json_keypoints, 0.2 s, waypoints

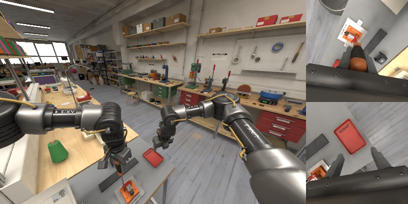R 560 -249 147, 31 0 -95, 0 -100 0, 70. L 479 -6 209, 0 0 -100, 73 68 0, 29. Base. Camera 136 -34 672, 85 -33 -40, -36 -93 0
{"right": {"points": [522.6, -248.8, 261.3, 559.4, -204.5, 146.9, 559.7, -294.0, 147.3]}, "left": {"points": [478.7, -6.6, 329.4, 496.9, 10.6, 209.5, 460.9, -22.8, 209.3]}, "base": [0.0, 0.0, 0.000]}

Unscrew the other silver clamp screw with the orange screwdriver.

{"right": {"points": [521.6, -250.1, 260.1, 559.0, -204.7, 146.3, 559.1, -294.2, 145.8]}, "left": {"points": [478.8, -6.5, 331.4, 486.3, 0.7, 211.4, 471.6, -12.9, 211.3]}, "base": [0.8, 0.0, 0.000]}
